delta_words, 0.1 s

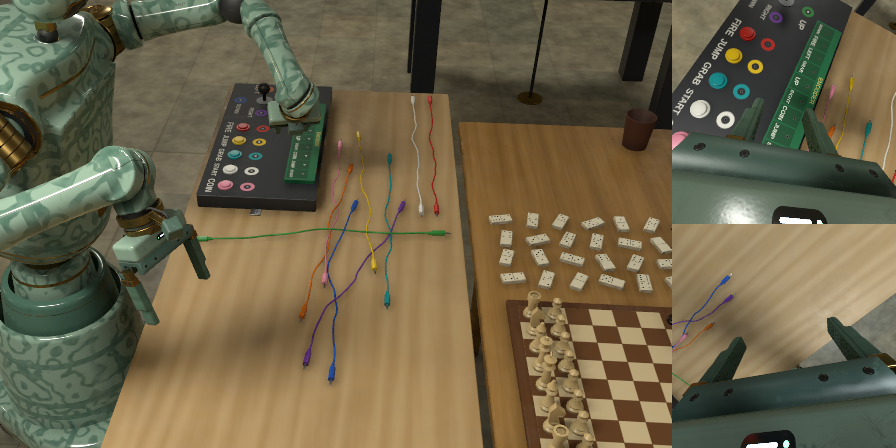R -238 838 926, 30 94 -17, -52 1 -85, 110. L -95 942 1609, -11 75 66, 99 -1 17, 53. Base. Camera 1840, 0 60 80, 100 -1 0

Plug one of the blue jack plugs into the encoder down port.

R right 0 L right 0 B521464507
